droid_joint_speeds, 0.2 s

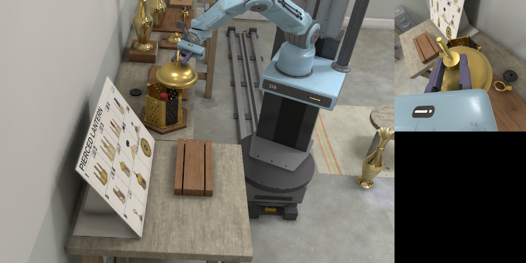R joints 16 52 -57 124 -11 -116 -102, 472 -368 211, 96 -9 -27, -9 -100 3, 29. Torso joints 495. Base. Camera 1686 245 986, -71 -30 -63, -43 90 6

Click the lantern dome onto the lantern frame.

[-0.03, 0.02, 0.00, -0.04, 0.01, 0.04, 0.01, 0.71, 0.000, 0.000, 0.000, 0.00]
